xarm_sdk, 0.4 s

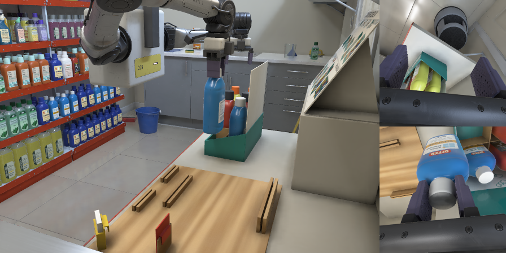R 424 -188 298, 0 0 -100, 2 100 0, 35. L 369 320 268, 0 0 -100, 91 42 0, 94. Camera 716 -1134 461, -35 88 -32, 93 37 2
right.set_servo_cartesian([424.0, -188.2, 297.7, -179.9, -0.2, 178.8])
right.set_gripper_position(319)
left.set_servo_cartesian([369.1, 319.9, 268.1, -179.9, -0.1, 115.1])
left.set_gripper_position(850)

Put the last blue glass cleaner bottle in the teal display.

right.set_servo_cartesian([417.5, -103.4, 286.4, -180.0, -0.1, 178.8])
right.set_gripper_position(0)
left.set_servo_cartesian([369.5, 320.0, 267.9, -180.0, 0.0, 115.1])
